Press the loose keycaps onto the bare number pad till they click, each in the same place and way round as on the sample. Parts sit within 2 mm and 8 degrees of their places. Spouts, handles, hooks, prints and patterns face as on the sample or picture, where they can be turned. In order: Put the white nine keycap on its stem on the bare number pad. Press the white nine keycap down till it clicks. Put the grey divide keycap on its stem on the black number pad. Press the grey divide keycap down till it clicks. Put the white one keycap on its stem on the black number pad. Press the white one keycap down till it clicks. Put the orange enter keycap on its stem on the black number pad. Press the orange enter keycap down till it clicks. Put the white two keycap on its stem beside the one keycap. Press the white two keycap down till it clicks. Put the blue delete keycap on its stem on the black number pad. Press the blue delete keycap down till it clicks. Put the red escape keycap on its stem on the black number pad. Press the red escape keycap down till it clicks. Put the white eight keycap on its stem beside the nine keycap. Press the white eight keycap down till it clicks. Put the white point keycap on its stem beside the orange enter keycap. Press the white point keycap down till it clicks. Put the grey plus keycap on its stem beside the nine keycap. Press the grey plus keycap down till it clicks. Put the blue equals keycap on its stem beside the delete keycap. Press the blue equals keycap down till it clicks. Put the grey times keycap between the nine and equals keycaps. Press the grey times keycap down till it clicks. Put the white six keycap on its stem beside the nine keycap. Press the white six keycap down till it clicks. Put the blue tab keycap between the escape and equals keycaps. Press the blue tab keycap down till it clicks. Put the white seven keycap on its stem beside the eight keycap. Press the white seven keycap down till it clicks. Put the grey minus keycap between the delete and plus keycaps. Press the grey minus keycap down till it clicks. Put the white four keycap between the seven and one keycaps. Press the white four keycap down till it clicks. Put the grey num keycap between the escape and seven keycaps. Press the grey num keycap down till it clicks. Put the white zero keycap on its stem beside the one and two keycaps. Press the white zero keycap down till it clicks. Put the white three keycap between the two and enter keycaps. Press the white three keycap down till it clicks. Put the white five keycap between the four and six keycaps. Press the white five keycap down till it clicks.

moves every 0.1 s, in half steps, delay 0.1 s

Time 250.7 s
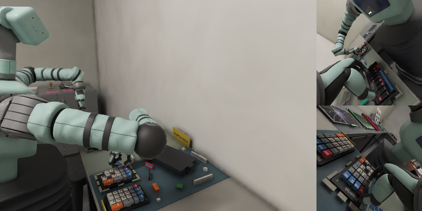C518 R467617414504600497413502451015t515520591i515558592m505536557e496558360 L401586489500600500445500583017t514481591i514440592m505463562e319544523

R513500507491500489500
R506504503497500494500m500500502
R503510500500500497500
R501516499m500500501
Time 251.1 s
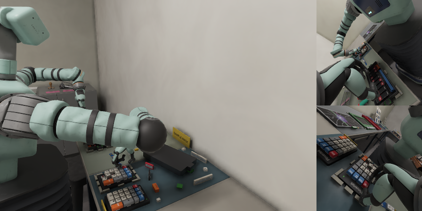C518 R470617416512599491413506450016t514519591i514560592m505536562e496557364 L401586490500600500445500583017t514481591i514440592m505463562e319544523

R501518499501498499500
R503522500503498497500
R506522500501500496500i499501503
R506522500
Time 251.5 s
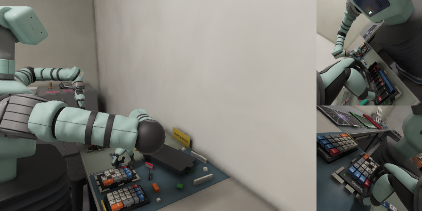C518 R470619416513599492414507450016t514519591i515558587m505536562e496559365 L400586489501600500445500583017t514481591i514440592m505463562e319545523

Ri498502506
Ri498503507
Ri497503508
Ri497504509
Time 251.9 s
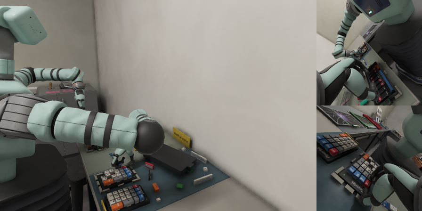C518 R470620416513599491414507449015t514519591i515558587m505536562e496559365 L400586489500600500445500584017t514481591i514440592m505463562e319545523

R508518500t500503500i498502507
R507508501i499499505
R507492501t500502499i499501502
R506470500t500508497i500493499m500500498
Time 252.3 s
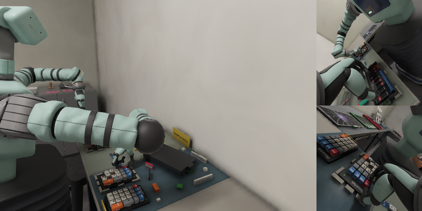C518 R470619416513599491414507449014t514521591i515559591m505536562e496558366 L401586489500600500445500583017t514481591i514440592m505463562e319545523

R503448503503504497500t501516493i502485493m500500497
R506448511503512500500t502518492i503483492
R513464526501522501500t500495503i499504503m500500502
R527482550503538503500t499489504m500500502
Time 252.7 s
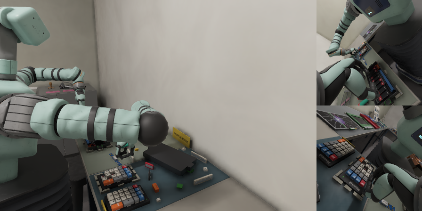C518 R473609420513599491410508458000t515534586i516546586m505536560e497552366 L401586489500600500445500583017t514481591i514440592m505463562e318544523

R540494568503552503500t499488504
R549498579504560504500t500494502m500500501
R551498586506564503500
R548496586507564501500
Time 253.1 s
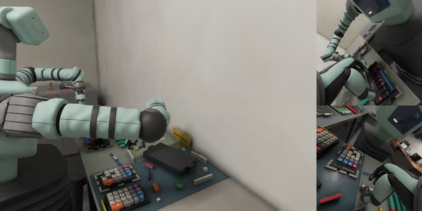C518 R481609434506599489400506495010t514523590i514556592m505536562e496553371 L401586490500600500445500583017t514481591i514440592m505463562e319544523

R548496586508564500500
R549498585508566500500
R549498585508566500500
R551498586507566498500
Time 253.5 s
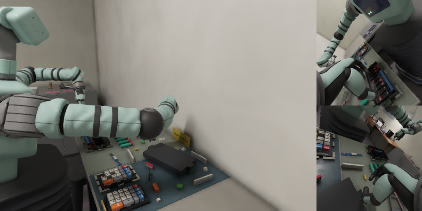C518 R493608456500600492413503549011t515522591i514556592m505536562e494556382 L401586490500600500445500583017t514481591i514440592m505463562e318544523

R549500588508566497500
R548500586510566495500
R546502582507564496500
R540516568507552496500
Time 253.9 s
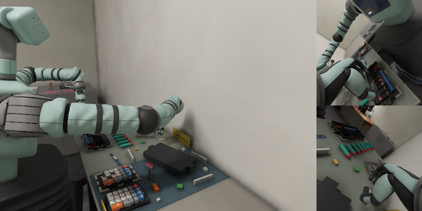C518 R503609474498600497442502581011t515522591i514556592m505536562e491557390 L401586490500600500445500583017t514481591i514440592m505463562e319544523

R530534553505542494500
R516546532504526496500
R507548513503512497500
R503542503
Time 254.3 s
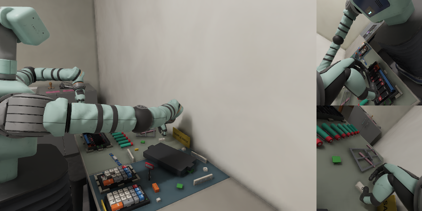C518 R509619484499600499465500594011t515522591i514556592m505536562e485562401 L401586490500600500445500583017t514481591i514440592m505463562e318544523

R500530497501502499500
R497516497
R498506496
hold
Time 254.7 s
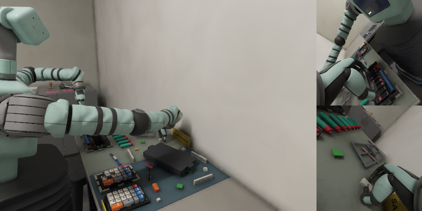C518 R509623485500600500466500594011t515522591i514556592m505536562e483564402 L401586490500600500445500583017t514481591i514440592m505463562e318544523

hold
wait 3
R496494496
hold
R497496494
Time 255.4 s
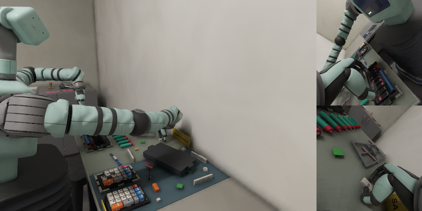C518 R509623484500600500466500594011t515522591i514556592m505536562e483564402 L401586490500600500445500583017t514481591i514440592m505463562e318544523

Re499494504
hold
Rt500503500i500497500
R500498497500502500500t500505500i501495500
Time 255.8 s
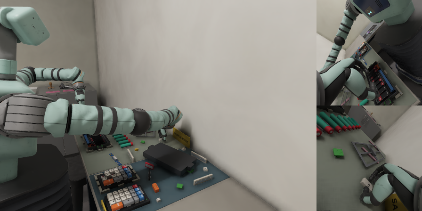C518 R509623484500600500466500594011t515522591i514556592m505536562e484563402 L401586490500600500445500583017t514481591i514440592m505463562e318544523

R500498500i501495500
R499498499500502500500i501495500
Ri500495500
Rt500498499i500499499
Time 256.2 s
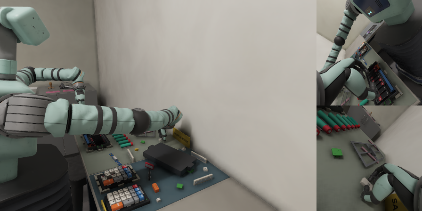C518 R509624485500600500467500594004t515527591i515551592m505536562e483563402 L401586490500600500445500583017t514481591i514440592m505463562e318544523

Rt500501498i500497498m500500498
Rm500500497
Rt501504499i501497499
Ri501496499m500500497
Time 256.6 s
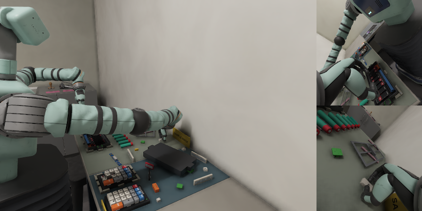C518 R509624485500600500467500595005t514526590i515550591m505536560e483563402 L401586490500600500445500583017t514481591i514440592m505463562e318544523

Rm500500497
Rt500504499
R498494496m500500497
R498484496
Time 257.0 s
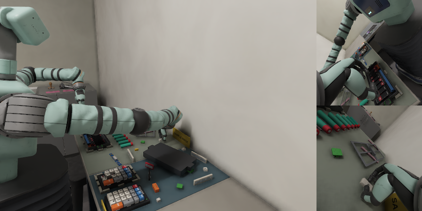C518 R509624485500600500467500595004t515526590i516550592m505536557e483563402 L401586490500600500445500583017t514481591i514440592m505463562e318544523

R497468497
R493448493500498500500
R491436486500494500500m500501499
R479444469500484500500
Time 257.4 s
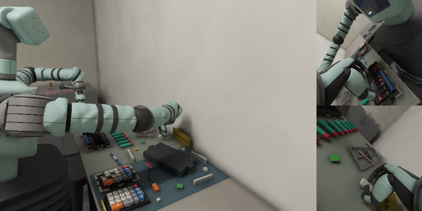C518 R509616484500600499466501594004t515526590i516550592m505536555e486560400 L401586490500600500445500583017t514481591i514440592m505463562e318544523

R466460451501472501500
R456478433501462501500e525492441
R445490421500454500500e522498439
R440496415499448501500e517504439
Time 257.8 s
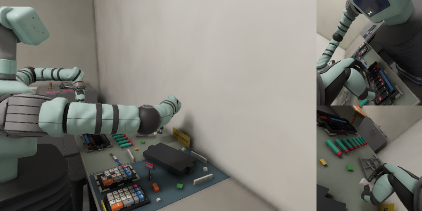C518 R499608471501600500442500581005t515526590i516550592m505537555e493556384 L401586490500600500445500583017t514481591i514440592m505463562e318544523

R438498414499448501500e514506444
R438498414499448501500e510504449
R439498413497446503500e506502453
R439498413499446504500e504500457
